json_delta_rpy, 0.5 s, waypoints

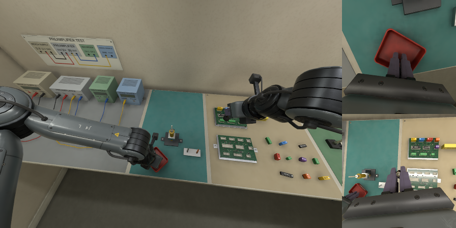R 548 -193 270, 51 10 -85, 20 -98 0, 11. L 395 106 31, 17 -7 -98, -37 -93 0, 8. Camera 232 8 665, 58 6 -81, 11 -99 0

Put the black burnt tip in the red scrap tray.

{"right": {"position": {"x": -0.2, "y": 0.2, "z": 0.0}, "grip": 0.00}, "left": {"position": {"x": -0.8, "y": 0.4, "z": -0.7}, "rotation": {"roll": 0.2, "pitch": 0.1, "yaw": -0.1}, "grip": 0.34}}
